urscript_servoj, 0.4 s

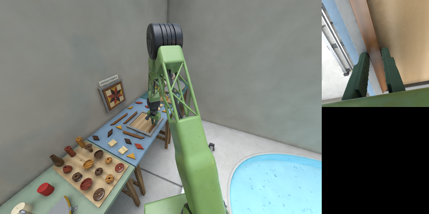R joints -7 38 121 0 21 -134, 721 86 25, 0 0 -100, 62 78 0, 24. Torso joints 554. Base. Head -12 36. Camera 26 176 721, 79 -17 -58, -21 -98 0
servoj([-0.1290, 0.6600, 2.1188, -0.0014, 0.3624, -2.3392])
rq_move(195)
set_torso([0.554])
set_base([0.000, 0.000, 0.0000])
set_head([-0.2125, 0.6216])

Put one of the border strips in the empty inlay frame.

servoj([-0.1290, 0.6557, 2.1183, -0.0013, 0.3666, -2.3392])
rq_move(254)
set_base([0.000, 0.000, -0.0004])
set_head([-0.2097, 0.6219])
